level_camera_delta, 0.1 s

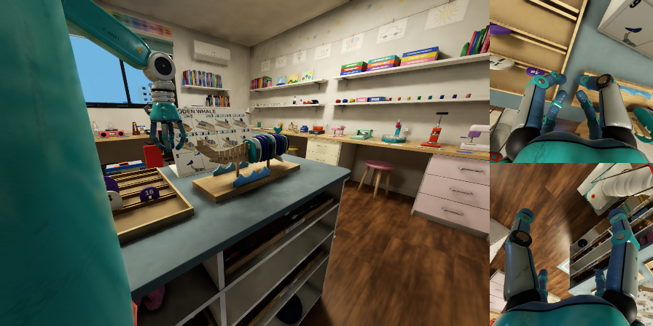R 353 -90 -64, 0 100 0, -62 0 78, 126, tips 0 -73 123, 72 0 123, 0 72 123, -72 0 123. L -230 102 497, 0 100 1, -22 -1 97, 25, tips 0 19 123, 19 0 123, 0 -19 123, -20 0 123. Base. Head 52 17. Camera 1088, 0 30 95, 100 0 0

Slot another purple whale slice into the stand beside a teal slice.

R500500500500500500500 L457513484499528500499t500500500i501500500m500500500r500500500 B500500500
